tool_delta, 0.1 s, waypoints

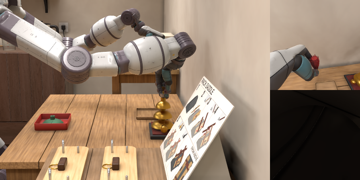R 128 409 1780, 0 100 -1, -43 1 90, 10, tips 22 37 153, 23 82 154, 8 54 89. L 114 286 2115, 9 91 -40, -98 1 -21, 0, tips 22 -44 152, 24 -74 154, 9 -56 79. Base. Camera 590, 0 22 98, 100 0 0

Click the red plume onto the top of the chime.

R502500499499499580490t500508498i500494498m500500495 L501501499500500501499t503480493i503519493m500500500 B500500500
